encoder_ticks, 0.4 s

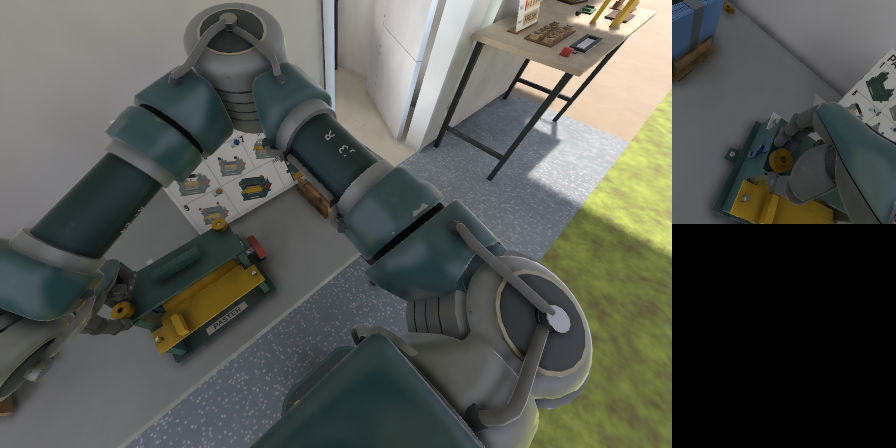R joints 103 1 -97 115 -114 94 -63, 392 161 158, -1 0 -100, 100 -2 -1, 31, tips 15 24 124, 23 70 125, 7 70 126, -10 41 66, -21 40 59. Torso joints 638. Base. Head -39 57. Camera 106 -45 548, 42 -35 -84, -63 -77 0
3225,2056,943,3362,752,3119,1326,31,15,24,124,23,70,125,7,70,126,-10,41,66,-21,40,59,638,0,0,2048,1601,2692

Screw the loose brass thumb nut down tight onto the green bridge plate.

3196,2227,944,3424,710,2772,777,31,15,24,124,23,70,126,6,70,126,-10,41,66,-22,40,59,638,0,0,2048,1601,2692
